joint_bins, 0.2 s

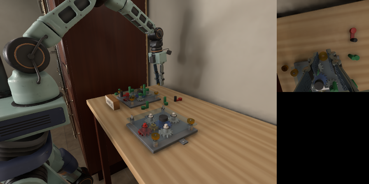R joints -12 46 -9 76 7 51 1, 657 66 101, 12 0 -99, 2 -100 0, 25. Torso joints 396. Base. Camera 61 -583 332, 52 79 -32, 82 -56 -4

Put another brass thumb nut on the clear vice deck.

140 109 127 164 129 112 117 30 128 128 128 128
